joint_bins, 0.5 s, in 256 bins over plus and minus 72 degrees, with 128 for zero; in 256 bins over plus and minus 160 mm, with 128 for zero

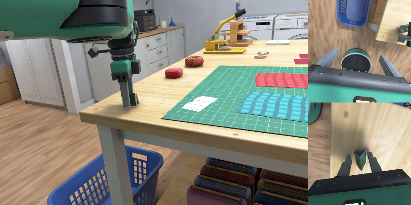R joints 85 21 -95 56 90 -82 -78, 764 -180 804, -1 0 -100, 92 39 -1, 44. L joints 104 15 -90 67 101 -98 52, 695 57 1038, 0 0 -100, 0 -100 0, 110. Torso joints 542. Camera 213 -610 1043, 80 49 -35, 50 -86 -9

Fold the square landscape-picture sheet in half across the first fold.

130 129 129 130 128 125 129 101 128 128 128 128 128 128 128 255 128
